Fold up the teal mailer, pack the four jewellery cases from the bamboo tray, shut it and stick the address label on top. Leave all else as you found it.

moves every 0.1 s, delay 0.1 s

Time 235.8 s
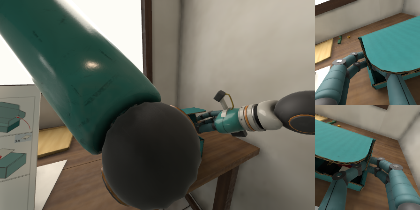C514 R536541342457545579576471558000t500491644i512510645m488504644e610535243 L483540322475544586595528513000t500507645i512488647m488495645e444464288 E496514

Rt500512493m500501500
hold
Li500516494
Rt500512494i500488496m500495498
hold
R499501502
hold
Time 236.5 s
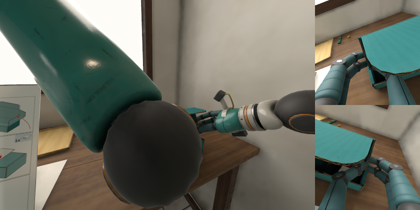C514 R537541342458545579576470558000t500490644i512510645m488503644e610535243 L483540322475545586595529513000t500508645i512488647m488495645e445464288 E496514

hold
R500500500t500509496i500491497m500498500
Rt500503499i500497499m500499500
R500500500t500499500i500501500m500501500
Rt500498500i500502500m500502500
R500499499t500497500i500503500m500504500 Lm500503499
R501499498t500496500i500504500m500505500
R503498495t500493500i500508500m500511501
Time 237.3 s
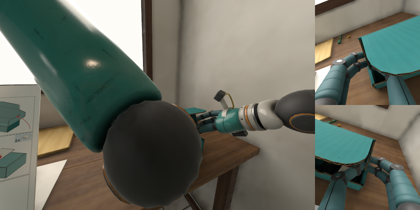C514 R537541342458545578576470558004t500488645i512513646m488505644e611534243 L483541322475545586595529513000t500508645i512488647m488495645e445464288 E496514

R506497491t500493501i500506501m500511502
R514494487m500509502
R522492487m500506501
R528486494i500501500
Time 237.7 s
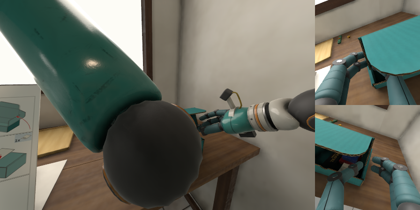C514 R540539338458545578576470558020t500480645i512519646m488516646e614533240 L483541322475545586595529513000t500508645i512488647m488495645e445464288 E496514

R529480503t500499500
R517469507
R501461505500499499500t500496500i500504500m500504501
R482462499500496494500t500489500i500511500m500511501
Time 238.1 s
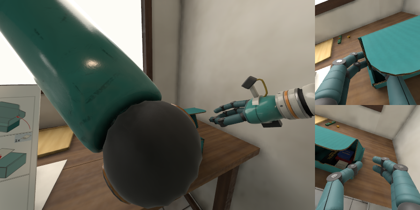C514 R550530338457545578576470558023t500479646i512520646m488519646e623523238 L483541322475545586595529513000t500508645i512488647m488495645e445464288 E496514

R468469494501493489500
R465477491501491486500m500508500e488485537 Lt500486493i500517493m500502499
R468484492501490485500t500497500
R472489493502490485500
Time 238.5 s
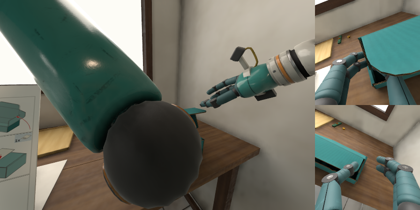C514 R540516335457550575565460564043t500469646i512530647m488529647e621515252 L483541322475545586595529513000t500508645i512488647m488495645e445464287 E496514

R476493494502490485500
R479495494501490485500
R481496495501489485500
R483498496501489485500
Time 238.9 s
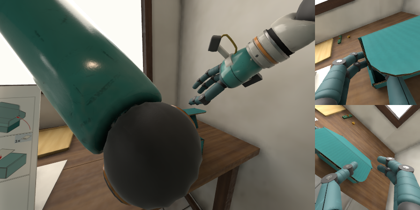C514 R529512332459558570544445571046t500468646i512531647m488531647e616508265 L483541322475545586595529513000t500508645i512488647m488495645e445464287 E496514

R484498496502490485500
R485498496502490485500
R487499497501490485500
R488500497501490485500
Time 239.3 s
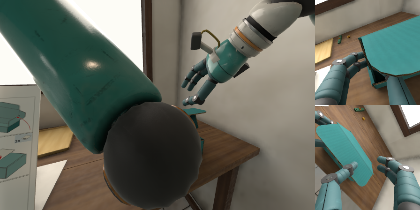C514 R522511330463566566519436575046t500468646i512531647m488531647e610501274 L483541322475545586595529513000t500508645i512488647m488495645e445464287 E496514

R488501497502490485500
R489502497502490485500
R490503497501490485500 Li500516493m500501500
R490506497501490485500
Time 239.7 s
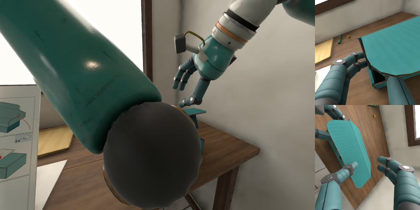C514 R517511329469572562493433574046t500468646i512531647m488531647e604495281 L483541322475545586595529513000t500508645i512488647m488495645e445464287 E496514

R490509498502491486500
R493506499501494491500
hold
hold
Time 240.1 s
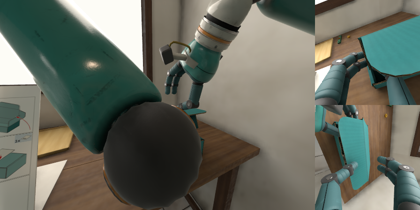C514 R513514328476576560471436571046t500468646i512531647m488531647e598491285 L483541322475545586595529513000t500508645i512488647m488495646e445464287 E496514

hold
hold
R499505503
R498509505e498509499 Lt500490495i500513495
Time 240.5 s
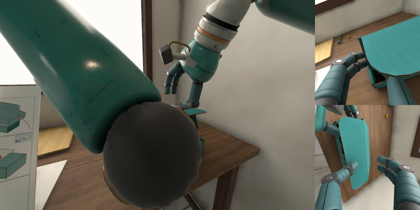C514 R513514328476577560471436571046t500468646i512531647m488531647e598491285 L483541322475545586595529513000t500508645i512488647m488495646e445464287 E496514

R499512503 L499504499t500496499i500505499m500501500
R500512499 Lt500501500i500499500m500499500
R501508498 L499503499t500502500i500498500m500498500
R500504499t500499500 L499502499t500503499i500497500m500496500
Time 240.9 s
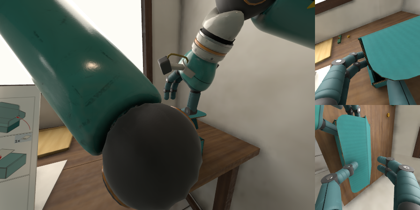C514 R513519328476577559471436571045t500469645i512531647m488531647e597494285 L483541322475545585595529512002t500509646i512487647m488494646e445464287 E496514

L499501499t500504499i500496500m500495500
R500501500t500498500 L500499498t500511500i500491500m500488501
L502498494i500495500
Rt500497500 L502496489m500492501e510492499
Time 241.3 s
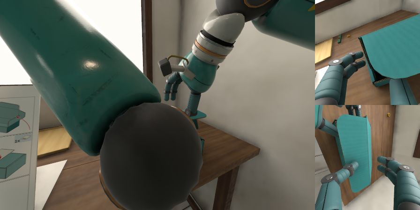C514 R513519328476577559471436571045t500469645i512531647m488531647e598495284 L483541321475546585595530512017t500517645i512481647m488486646e445464287 E496514

L499494481t500502500m500496500e514486497
L495491475e514482496
Rt500497501 L487487478e508478495
L487491487e501484497
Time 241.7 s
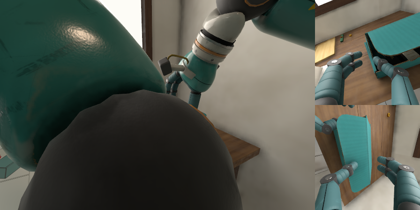C514 R513519328476577559471436571046t500468645i512531647m488531647e598494284 L482538312475546585595530511024t500521646i512480647m488481646e449459286 E496514

hold
hold
hold
L500500500
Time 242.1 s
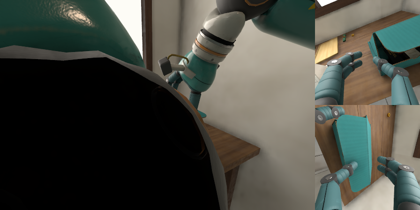C514 R513519328476577559471436571047t500468646i512531647m488531647e598494285 L479536310475546585595530512024t500521646i512480647m488480646e450454285 E496514

L497499501t500496500i500505500m500504500
L481496509496499496500t500495500i500506500m500505500
L465493517491497491500t500495500i500506500
L467491522488497488500t500495500i500506500m500505500
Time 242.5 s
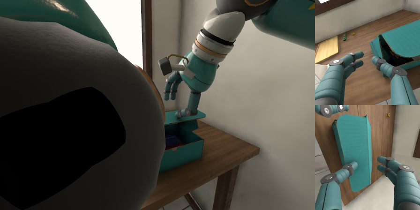C514 R513519328476577559471436571047t500467646i512531647m488531647e597495285 L474535313476550583596526512017t500518646i512484647m488484646e444452285 E496514

Rt500499500 L480491523487497487500t500495500i500505500m500505500
L492490523486497487500t500496500m500505500
L499491524486497487500t500496498i500504498m500502499e470486485
L504493525487497487500t500499500i500501500m500502500
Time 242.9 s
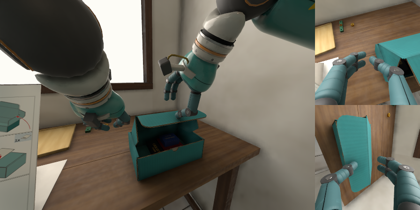C514 R513519328476577559471436571046t500468646i512531647m488531647e598495285 L466531323484570570599510513006t500512645i512489647m488489646e420443279 E496514

Rt500499500 L507494526487497487500
L509497527486496486500t500500501
L512497529486496486500
L515501532487497487500
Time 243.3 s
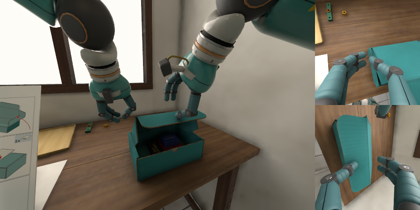C514 R513519328476577559471436571046t500468645i512531647m488531647e598495284 L470529334496584554598493518004t500511645i512490647m488490647e414441276 E496514

L517505534487497487500
L520510538487497487500
Rt500499500 L523514541488497487500
L524519540490498489500
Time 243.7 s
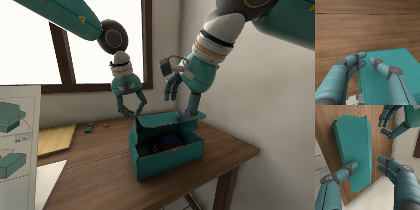C514 R513519328476577559471436571046t500468645i512531647m488531647e598495284 L478532349511593536594479526004t500511646i512490647m488490647e417450281 E496514

L524522537492498492500
L521522532495499494500
L518520526497499496500
Rt500500501 L515518521498499497500
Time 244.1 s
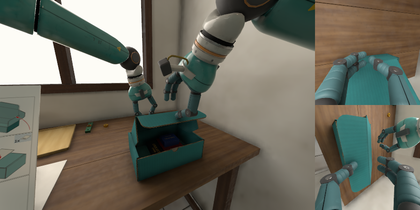C514 R513519328476577559471436571046t500468645i512531647m488531647e597495284 L488542364522594526591471531004t500511646i512490647m488490647e433469287 E496514

L510520511
L504522502
L501522497
Rt500499500 L501522495
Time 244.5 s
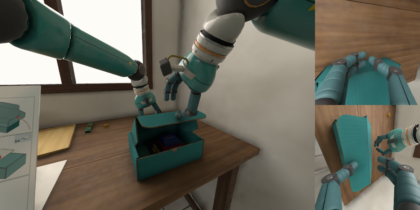C514 R513519328476577559471436571046t500468646i512531647m488531647e597495284 L491550367523594524590470532004t500511646i512490647m488490647e445479288 E496514

L502519494
L502513494
L501507495
hold
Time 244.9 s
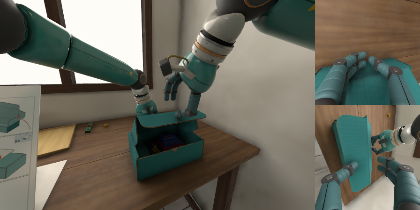C514 R513519328476577559471436571046t500468646i512531647m488531647e598495284 L492558364523594525590470532004t500511646i512490647m488490647e444483287 E496514

hold
hold
R500509500498500500500
R500517500496500499500
R498520503496500498500t500498500
